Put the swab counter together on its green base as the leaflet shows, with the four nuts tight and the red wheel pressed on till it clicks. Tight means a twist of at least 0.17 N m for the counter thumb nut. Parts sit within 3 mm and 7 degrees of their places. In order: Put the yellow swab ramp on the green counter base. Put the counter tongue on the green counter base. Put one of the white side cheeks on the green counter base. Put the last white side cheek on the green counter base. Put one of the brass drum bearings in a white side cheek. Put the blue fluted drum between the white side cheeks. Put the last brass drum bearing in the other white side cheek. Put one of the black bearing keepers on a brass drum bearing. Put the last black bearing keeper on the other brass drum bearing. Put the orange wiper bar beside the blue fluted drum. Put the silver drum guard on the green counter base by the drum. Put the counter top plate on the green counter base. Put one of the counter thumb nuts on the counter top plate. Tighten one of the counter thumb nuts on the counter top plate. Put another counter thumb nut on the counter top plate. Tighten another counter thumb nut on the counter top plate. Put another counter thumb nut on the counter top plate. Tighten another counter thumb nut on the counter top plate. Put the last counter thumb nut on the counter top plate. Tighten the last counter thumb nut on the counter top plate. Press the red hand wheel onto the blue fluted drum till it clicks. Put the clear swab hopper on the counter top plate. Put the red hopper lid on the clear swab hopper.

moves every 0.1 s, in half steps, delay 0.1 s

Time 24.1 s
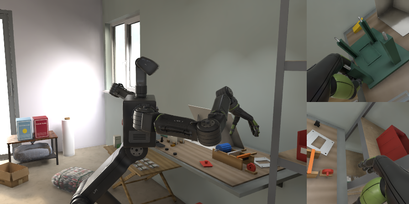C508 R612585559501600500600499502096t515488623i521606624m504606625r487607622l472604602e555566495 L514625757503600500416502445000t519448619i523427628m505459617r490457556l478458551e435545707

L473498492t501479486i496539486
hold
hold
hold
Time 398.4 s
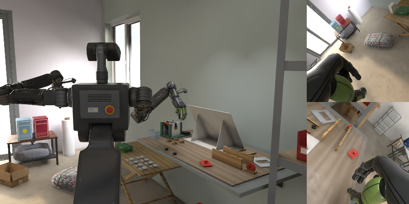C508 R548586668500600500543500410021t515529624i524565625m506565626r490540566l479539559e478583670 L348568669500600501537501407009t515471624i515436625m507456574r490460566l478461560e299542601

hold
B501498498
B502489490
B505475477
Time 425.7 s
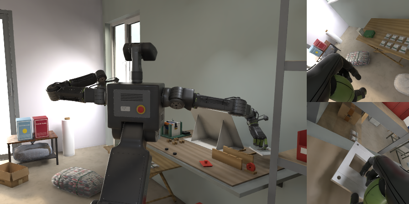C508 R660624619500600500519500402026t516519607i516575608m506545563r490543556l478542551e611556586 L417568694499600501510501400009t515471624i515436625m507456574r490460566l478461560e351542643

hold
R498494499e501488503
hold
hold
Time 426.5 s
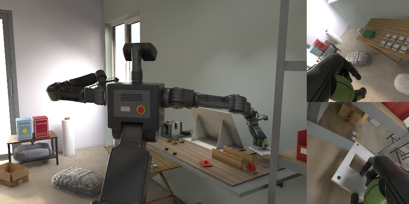C508 R660624620500600500519500402026t516519607i516575608m506545563r490543556l478542551e612553587 L417568694499600501510501400009t515471624i515436625m507456574r490460566l478461560e351542643

R488480481500486500500
R481470470501476498500
R475466463499470497500
R468466459498468499500
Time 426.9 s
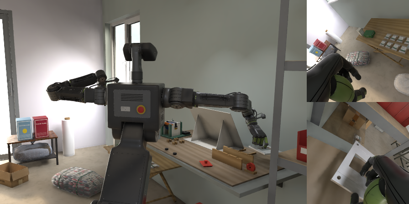C508 R657621615500600500531500405026t517519607i516575608m506545563r490543556l478542551e611549580 L417568695499600501510501400009t515471624i515436625m507456574r490460566l478461560e351542643

R461472456500466500500
R452476455500466500500
R442482454498466499500
R437488452497466501500
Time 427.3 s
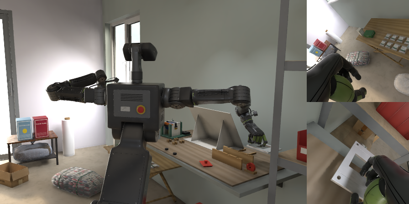C508 R648616606501600500554500416026t517519607i516575608m506545563r490543556l478542551e608538566 L417568694499600501510501400009t515471624i515436625m507456574r490460566l478461560e351542643

R434490453499466502500
R434490453500466500500e460454441
R434492453498466499500e457456442
R434492453498466499500
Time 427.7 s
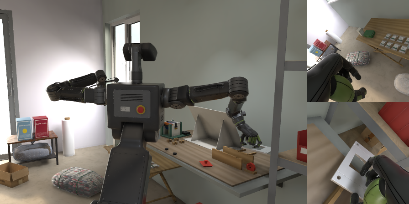C508 R634615596500600500574500432026t517519607i516575608m506545563r490543556l478542551e600528553 L417568694500600501510501400009t515471624i515436625m507456574r490460566l478461560e351542643

R436492454500468500500
R442492460500472500500
R457494472499478502500
R474496482497486501500
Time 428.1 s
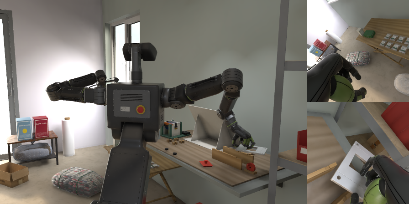C508 R621614587500600500587500451026t517519607i516575608m506545563r490543556l478542551e590518543 L417568694500600501510501400009t515471624i515436625m507456574r490460566l478461560e351542643

R490496492498494499500
hold
hold
hold
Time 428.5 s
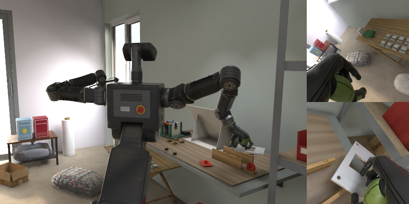C508 R619613585500600500589500454026t517519607i516575608m506545563r490543556l478542551e587515541 L417568694500600501510501400009t515471624i515436625m507456574r490460566l478461560e351542643

hold
hold
R501498504
hold
hold
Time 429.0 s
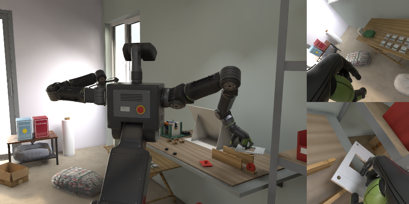C508 R619614585500600500589500454026t517519607i516575608m506545563r490543556l478542551e587516541 L417568694500600501510501400009t515471624i515436625m507456574r490460566l478461560e351542643

hold
B500501503
B500506513
B499513527
B498521542
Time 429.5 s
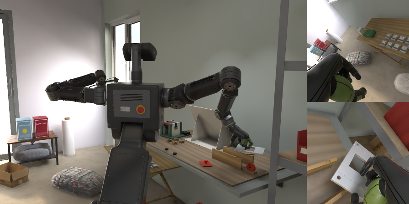C508 R619614587500600500590500456026t517519607i516575608m506545563r490543556l478542551e587516543 L415567693499600501511501401009t515471624i515436625m507456574r490460566l478461560e350542641

B497527554
B496531564
B496534570
B496536574
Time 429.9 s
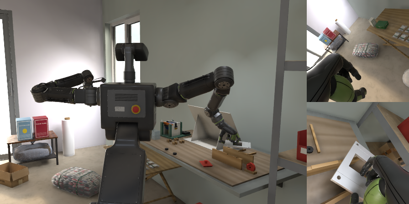C508 R607613610500600500595500470026t517519607i516575608m506545563r490543556l478542551e583516561 L390568684499600501526501404009t515471624i515436625m507456574r490460566l478461560e333542622

B496535573
B495533568
B496529560
B497524551
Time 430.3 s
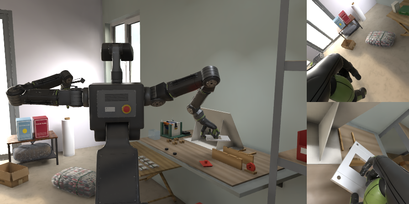C508 R585614639500600499600500491026t517519607i516575608m506545563r490543556l478542551e573516586 L357568665499600501546501411009t515471624i515436625m507456574r490460566l478461560e316542592

Rt501519494i504481491 B498518538
B499511523
hold
hold
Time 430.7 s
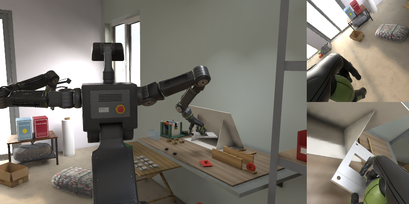C508 R571613652500600500600500503026t516519607i517575608m506545563r490543556l478542551e565516598 L341568650500600501557501418009t515471624i515436625m507456574r490460566l478461560e309542574

hold
hold
hold
hold
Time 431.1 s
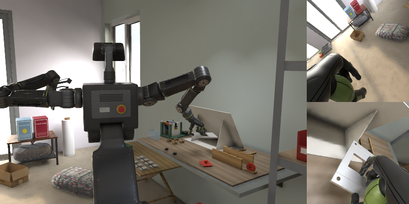C508 R572614652500600500600500503025t516519607i518575608m506545563r490543556l478542551e565516598 L343567651499600501556501417009t515471624i515436625m507456574r490460566l478461560e309542574

hold
hold
hold
R488492517500496500500
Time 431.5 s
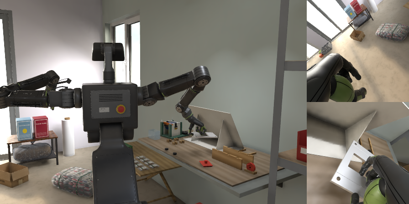C508 R571614652500600500600500503025t516519607i518575608m506545563r490543556l478542551e565516598 L342568651499600501557501418009t515471624i515436625m507456574r490460566l478461560e309542574

R474488537500490500500
R458482564501484498500
R447476583501478498500
R438474595500476500500
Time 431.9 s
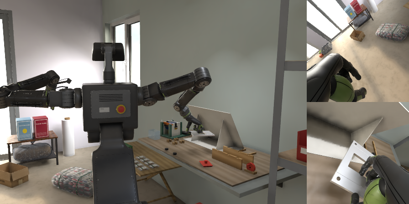C508 R567612659500600500600500509025t516519607i518575608m506545563r490543556l478542551e567518603 L342568650499600501557501418009t515471624i515436625m507456574r490460566l478461560e309542574

R435474598500474500500
R432472599500474500500
R432472599501474498500
R436472600501474498500t503519494i502481491
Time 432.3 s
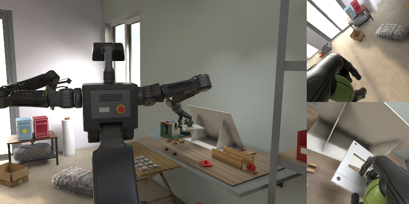C508 R554606680500600499596500528025t516519607i518575608m506545563r490543556l478542551e571528618 L342568651499600500557501418009t515471624i515436625m507456574r490460566l478461560e309542574

R438474601502474501500
R445478599502474501500
R453482596503476499500
R459486589503482499500
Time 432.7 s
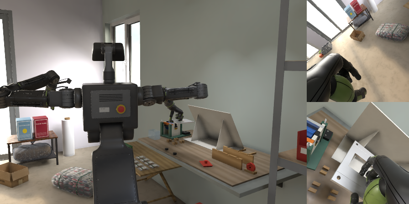C508 R541602702500600499589501546026t517519607i517575608m506545563r490543556l478542551e570541636 L342568651499600500557501418009t515471624i515436625m507456574r490460566l478461560e309542574

R466490581503486499500
R473492580503488499500
R477494581504490501500e469526557
R479496582504490501500e468522552
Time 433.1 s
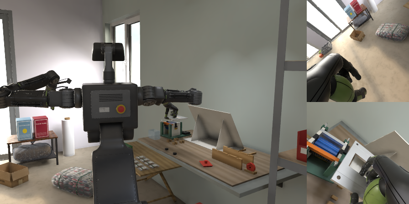C508 R534600721500600499583500556026t517519607i517575608m506545563r490543556l478542551e564552650 L342568651499600500557501418009t515471624i515436625m507456574r490460566l478461560e309542574

R482498581504490499500
R484500579503490499500
R485498577503490499500
R487498561504492499500
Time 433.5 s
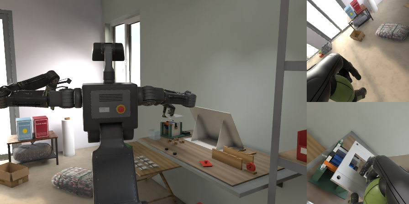C508 R530600739499600500579501562026t517519607i517575608m506545563r490543556l478542551e557557662 L342568651499600500557501418009t515471624i515436625m507456574r490460566l478461560e309542574

R491496542504494499500
R498496518
hold
hold
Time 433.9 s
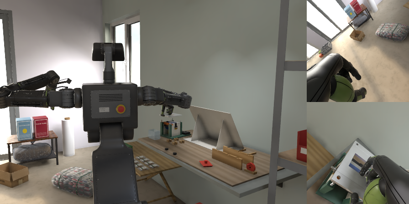C508 R529601749499600500576500565026t517519607i517575608m506545563r490543556l478542551e551559668 L342568651499600500557501418009t515471624i515436625m507456574r490460566l478461560e309542574

hold
hold
hold
R499494496
hold
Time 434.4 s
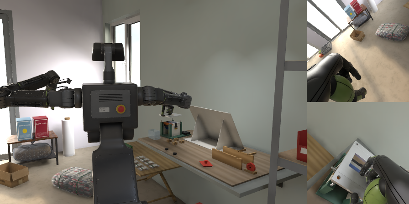C508 R529601749499600501576500565026t517519607i517575608m506545563r490543556l478542551e551559668 L342568651499600500557501418009t515471624i515436625m507456574r490460566l478461560e309542574

hold
hold
R504502495501500496500
R507510492
R505520493501500496500
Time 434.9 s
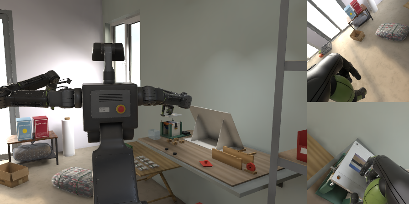C508 R529601748500600501576499565026t517519607i517575608m506545563r490543556l478542551e552559667 L342568651499600500557501418009t515471624i515436625m507456574r490460566l478461560e309542574

R501526496
R499524497
R501518498
R501508498
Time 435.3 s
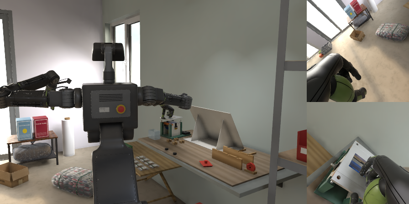C508 R530607748501600501576498566026t517519607i517575608m506545563r490543556l478542551e552561666 L342568651499600500557501418009t515471624i515436625m507456574r490460566l478461560e309542574

hold
hold
R499496497
R498500499
R498504499
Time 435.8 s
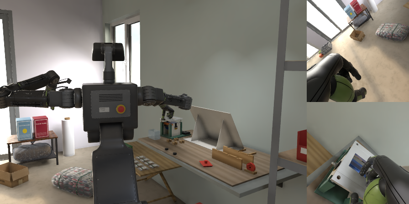C508 R530608748501600501576498565026t517519607i517575608m506545563r490543556l478542551e552561666 L342568651499600500557501418009t515471624i515436625m507456574r490460566l478461560e309542574

R498506499
R499506497
R499506497
R501506498
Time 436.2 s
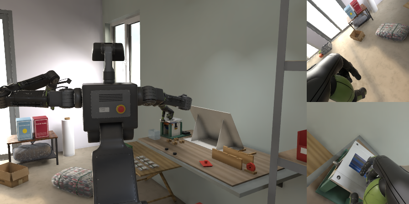C508 R529611748501600501576498566026t517519607i517575608m506545563r490543556l478542551e552562666 L342568651499600500557501418009t515471624i515436625m507456574r490460566l478461560e309542574

R501506498
R501504498
R499504497
R499506497
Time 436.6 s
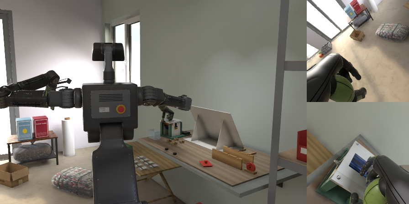C508 R530612748501600501576498565026t517519607i517575608m506545563r490543556l478542551e552563666 L342568651499600500557501418009t515471624i515436625m507456574r490460566l478461560e309542574

R499506497
R501504498
hold
hold
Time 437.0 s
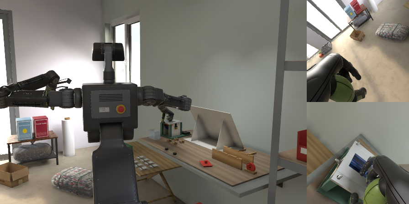C508 R529614748501600502576498566026t517519607i517575608m506545563r490543556l478542551e551563666 L342568651499600500557501418009t515471624i515436625m507456574r490460566l478461560e309542574

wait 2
R501500498500500500500t501517496i502483492
Rt501508498i501491497
Rt500499500i500500501
Rt499498501i500503501
Rt499495503i500505501
Rt497493506i499507504m500499504r500499502l500499502
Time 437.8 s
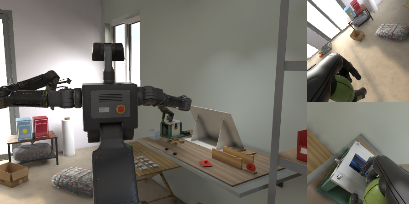C508 R529614748501600501575498566028t517518607i516576608m506545563r490543556l478542551e551563666 L342568651499600500557501418009t515471624i515436625m507456574r490460566l478461560e309542574

Rt499495504i499505504m500499506r500498506l500499503
Rt499498501i499502502m500500506r500499504l500499503
Rm500500506r500497504l501499505
R501490498m500500506r500498504
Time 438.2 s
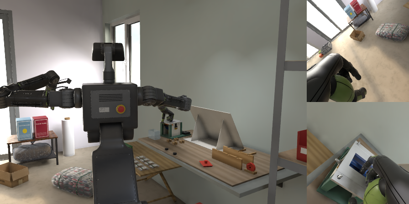C508 R529615748501600501576498566036t515512612i515582612m506544568r490541560l478541554e551563666 L342568651499600500557501418009t515471624i515436625m507456574r490460566l478461560e309542574

R501478498l501499504
R501462498
R499452497r500500502
R499454497r500501501l500500501
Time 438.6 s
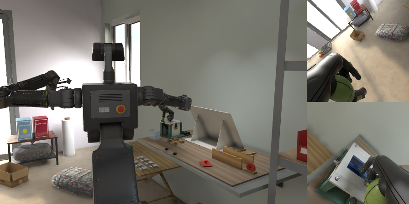C508 R530611748501600501576498565036t515512611i515581612m506544574r490539564l479539559e552562666 L342568651499600500557501418009t515471624i515436625m507456574r490460566l478461560e309542574

R499464497r500501501
R501478498r500501501
hold
hold
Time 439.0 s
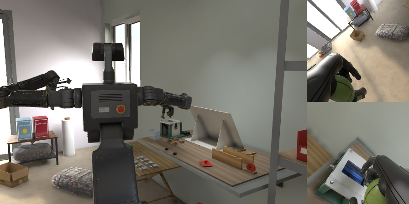C508 R529603748501600501576498565036t515512611i515581612m506544574r490540566l479539560e552560667 L342568651499600500557501418009t515471624i515436625m507456574r490460566l478461560e309542574

hold
Rt501499502i500501503m500500502
Rt501495508i501508510m499502516
Rt501486512i505517513m498515537
Rt499480510i505520509m499547547
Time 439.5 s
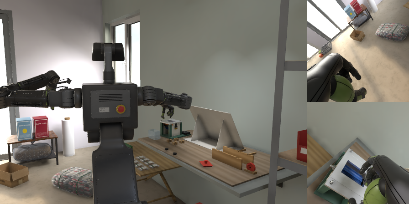C508 R529603748501600501576498565042t516509616i515587619m506544584r490540566l479539560e552560667 L342568651499600500557501418009t515471624i515436625m507456574r490460566l478461560e309542574

Rt501482505i506514503m501559534
Rt500489500i505506500m502543514
Rt500496499m501524501
Ri502501500
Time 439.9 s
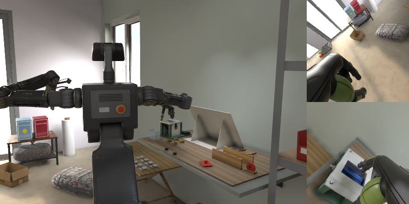C508 R529603748501600501576498565096t516489623i523605625m506600626r490540566l479539560e552560667 L342568651499600500557501418009t515471624i515436625m507456574r490460566l478461560e309542574

Rt499502501i500497501m500498500
R499496491500488500500t499514501i500486501m500489500
R499494480500472500500t500516501i500487501e530480468
R499494468502456501500t500513501i500491500m500489500
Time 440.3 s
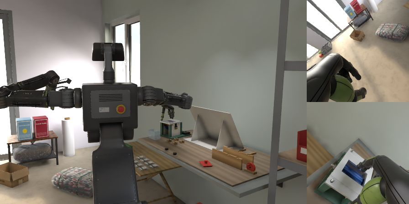C508 R529603747501600501571498570088t515494624i523596627m506598626r490540566l479539560e553560666 L342568651499600500557501418009t515471624i515436625m507456574r490460566l478461560e309542574

R500492460502446501500t500506500i500492499m500489500
R499494455500440500500i500490500m500488500
R498492457500438500500t500500498i500490500m500488500
R498492459500438500500t500508500i500489500m500488500
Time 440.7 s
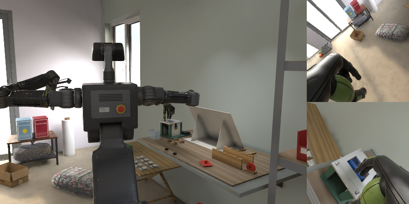C508 R529603739501600501538498592065t515504625i523584626m506584626r490540566l479539560e562554654 L342568651499600500557501418009t515471624i515436625m507456574r490460566l478461560e309542574

R498492459500438500500t500511500i500494500m500495500
R496494458499440502500t500510500i500495500m500495500
R498494457499440502500t500509500i500497500
R498494459500438500500t500503499i500495499m500495499
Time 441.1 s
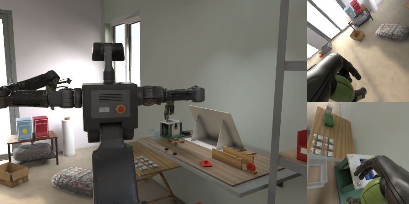C508 R528602730500600501493499600046t515514625i523576626m506575626r490540566l479539560e568546642 L342568651499600500557501418009t515471624i515436625m507456574r490460566l478461560e309542574

R500496460502438501500t500500499i500498500m500499500
R500498460500440500500t500505499i500497499m500497499
R500500460500440500500t501516498i499493499m500494498r500500497l500500498
R497502461500438500500t500500501i500501500m500501500r499500500l500499500
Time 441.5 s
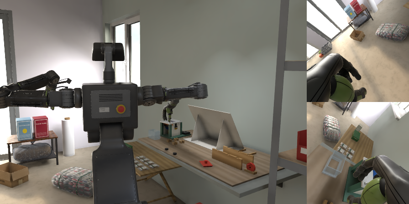C508 R527601721500600501450500587038t515519624i523572625m506572625r490540566l479539560e570540634 L342568651499600500557501418009t515471624i515436625m507456574r490460566l478461560e309542574

R497502461500438500500t500498501r500500501
R497506450498446499500l500500501
R496510435500456500500e506492472
R496522411500464500500
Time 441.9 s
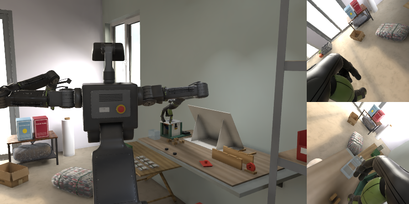C508 R527603711500600500419500559038t515520625i523573625m506573625r490540566l478539560e571538631 L342568651499600500557501417009t515471624i515436625m507456574r490460566l478461560e309542574

R494534394500470500500
R493544383499474497500
R495546383499474497500
R495546390498474499500
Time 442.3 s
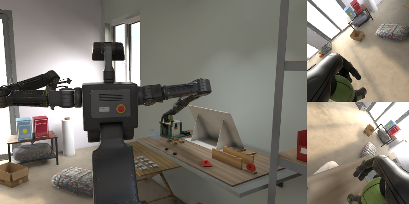C508 R525610688500600501408500540038t515520625i523573625m506573625r490540566l478539560e572533620 L342568651499600500557501418009t515471624i515436625m507456574r490460566l478461560e309542574

R495542402500476500500
R495532424500482500500
R497522448498488499500
R499510474
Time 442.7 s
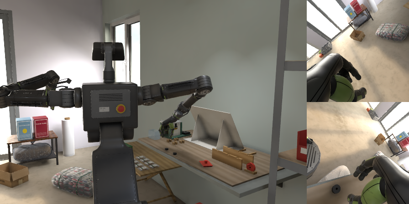C508 R524618669500600501403500526038t515520625i523573625m506573625r490540566l478539560e571528610 L342568651499600501557501418009t515471624i515436625m507456574r490460566l478461560e309542574

hold
R500500500500498500500
hold
hold
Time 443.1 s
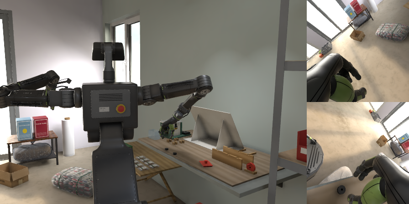C508 R524619667500600501403500523038t515520625i523573625m506573625r490540566l478539560e571528609 L342568651499600501557501418009t515471624i515436625m507456574r490460566l478461560e309542574

hold
hold
hold
R499500504
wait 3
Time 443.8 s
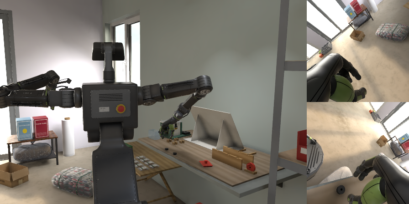C508 R524620667500600501403500523038t515520625i523573625m506573625r490540566l478539560e571528609 L342568651499600501557501418009t515471624i515436625m507456574r490460566l478461560e309542574

R499518497
R498538495
R498552495
R499556496
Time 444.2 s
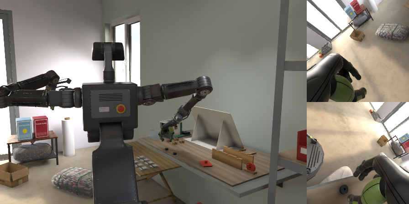C508 R524625666500600500403500523038t515520625i523573625m506573625r490540566l478539560e571530611 L342568651499600501557501418009t515471624i515436625m507456574r490460566l478461560e309542574

R499552497
R500544500
R500534500
R500524500
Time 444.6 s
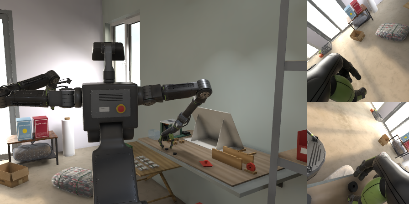C508 R524636666500600500403500523038t515520625i523573625m506573625r490540566l478539560e572534617 L342568651499600500557501418009t515471624i515436625m507456574r490460566l478461560e309542574

hold
R500502500
hold
Rt500507500i500495500m500495500
hold
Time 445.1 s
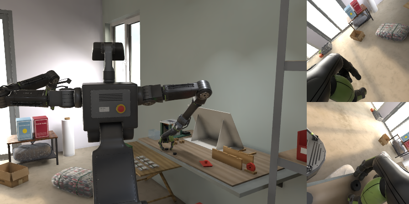C508 R524638666500600501403500523038t515520625i523573625m506573625r490540566l478539560e572536619 L342568651499600501557501418009t515471624i515436625m507456574r490460566l478461560e309542574

Rt500507500i500495500m500495500
Rt500506500i500495500m500495500
Rt500505500i500495500m500495500
Rt500505500i500495500m500495500
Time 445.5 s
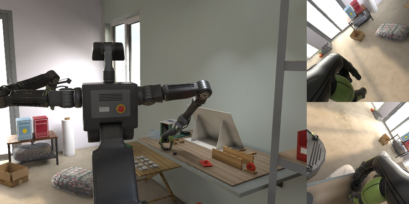C508 R524638666500600501403500523024t515528625i523567625m506567625r490540566l478539560e572536619 L342568651499600501557501418009t515471624i515436625m507456574r490460566l478461560e309542574

Rt500505500i500495500m500495500
Rt500501499i500495500m501500500
Rt500503499i500499500m500499499
Rt500509497i500498499m500496498r500500499
